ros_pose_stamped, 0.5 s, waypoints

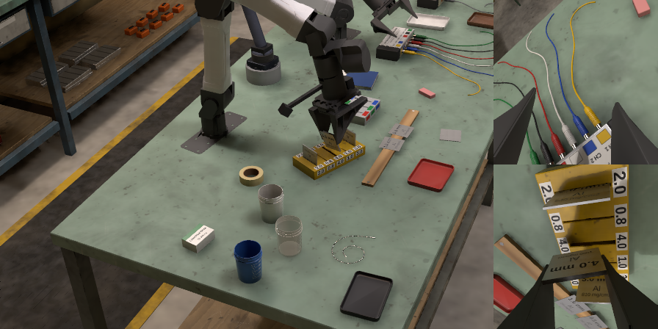R 384 -260 72, 23 7 -97, -94 29 -20, 49. L 285 299 106, 84 -9 -54, -44 -69 -57, 75. Camera 1141 -1483 1016, -52 63 -58, 80 60 -7
right_pose: {position: {x: 0.3840, y: -0.2600, z: 0.0723}, orientation: {x: -0.595, y: 0.794, z: -0.042, w: 0.112}}
right_gripper: {position: 0.0488}
left_pose: {position: {x: 0.2852, y: 0.2988, z: 0.1055}, orientation: {x: -0.800, y: 0.362, z: -0.455, w: 0.151}}
left_gripper: {position: 0.0750}

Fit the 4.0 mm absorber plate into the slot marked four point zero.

right_pose: {position: {x: 0.3789, y: -0.2579, z: 0.0633}, orientation: {x: -0.594, y: 0.796, z: -0.067, w: 0.090}}
right_gripper: {position: 0.0387}
left_pose: {position: {x: 0.2852, y: 0.2989, z: 0.1055}, orientation: {x: -0.800, y: 0.362, z: -0.455, w: 0.151}}
